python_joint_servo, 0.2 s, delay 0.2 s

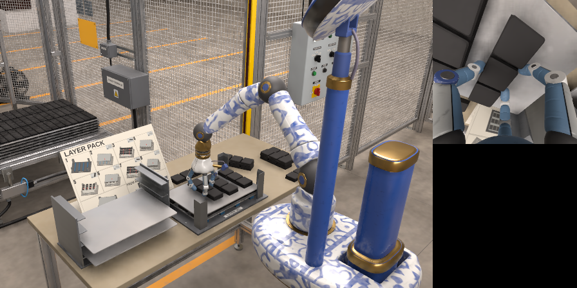R joints 21 48 35 97 -36 47 -60, 552 37 864, 0 1 -100, -1 100 1, 58, tips 0 -44 147, 29 17 145, -28 17 145. Torso joints 554. Base. Camera -571 1030 1773, 66 -62 -43, -68 -73 1
arm.servo_j([0.367, 0.844, 0.617, 1.692, -0.630, 0.812, -1.046])
arm.gripper.move(0.058)
arm.move_thumb(0.000, -0.044, 0.147)
arm.move_index(0.029, 0.017, 0.145)
arm.move_middle(-0.028, 0.017, 0.145)
torso.move(0.554)
base.move(0.000, 0.000, 0.000)

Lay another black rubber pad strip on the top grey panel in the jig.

arm.servo_j([0.372, 0.866, 0.622, 1.697, -0.663, 0.797, -1.021])
arm.gripper.move(0.043)
arm.move_thumb(0.000, -0.027, 0.143)
arm.move_index(0.026, 0.005, 0.143)
arm.move_middle(-0.026, 0.005, 0.143)
